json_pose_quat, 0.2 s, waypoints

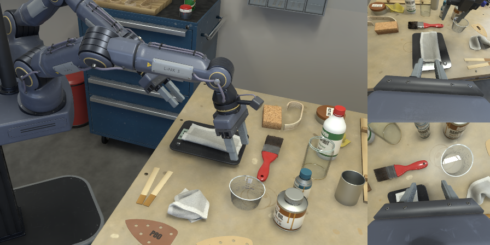R 495 -717 997, 24 -23 -94, -82 -58 -7, 66. L 428 -457 1018, 45 -66 -60, -82 -57 0, 30. Camera -46 -1422 1657, 38 74 -56, 90 -44 4
{"right": {"position": [0.495, -0.717, 0.997], "rotation": [0.048, 0.872, -0.458, 0.164], "gripper": 0.066}, "left": {"position": [0.428, -0.457, 1.018], "rotation": [0.208, 0.794, -0.413, 0.395], "gripper": 0.030}}

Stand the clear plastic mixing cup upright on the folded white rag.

{"right": {"position": [0.467, -0.762, 0.998], "rotation": [0.092, 0.860, -0.460, 0.200], "gripper": 0.098}, "left": {"position": [0.433, -0.414, 1.033], "rotation": [0.207, 0.794, -0.414, 0.393]}}
